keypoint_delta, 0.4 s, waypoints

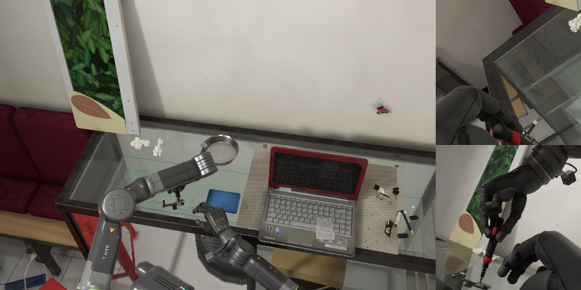R -133 1372 887, -62 57 53, -12 -74 66, 20, tips 15 29 125, 24 64 126, 6 64 125, -10 40 66, -21 39 60. L -206 1312 969, -7 100 7, 97 8 -22, 7, tips 16 -34 124, 27 -58 126, 6 -54 124, -10 -43 56, -22 -42 51. Camera 1422, -3 75 66, 100 5 0

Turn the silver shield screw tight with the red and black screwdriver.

R500500500499496502500503496t500500500i500500500m501500500r500500501l501500500 L501498500493500501506501498t507481493i493517493m500502499r500500500l500500500
